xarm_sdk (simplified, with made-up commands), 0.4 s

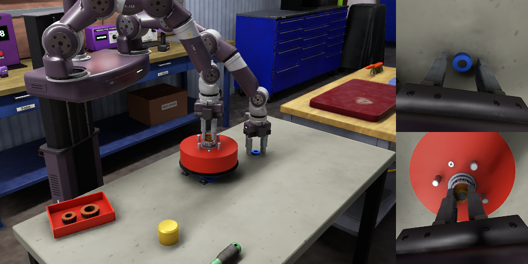R 432 49 142, -1 0 -100, 98 22 -1, 22. L 555 247 14, 0 0 -100, 74 67 0, 52. Base. Camera 869 -1058 668, -36 84 -40, 92 39 -1
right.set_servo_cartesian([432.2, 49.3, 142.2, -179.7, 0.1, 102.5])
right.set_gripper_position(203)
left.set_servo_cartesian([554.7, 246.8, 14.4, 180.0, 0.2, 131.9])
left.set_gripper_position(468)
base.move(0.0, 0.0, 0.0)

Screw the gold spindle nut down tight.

right.set_servo_cartesian([432.1, 49.9, 141.2, -179.7, 0.2, 53.2])
right.set_gripper_position(4)
left.set_servo_cartesian([554.7, 247.2, 14.4, 180.0, 0.2, 131.9])
base.move(0.1, 0.1, 0.0)
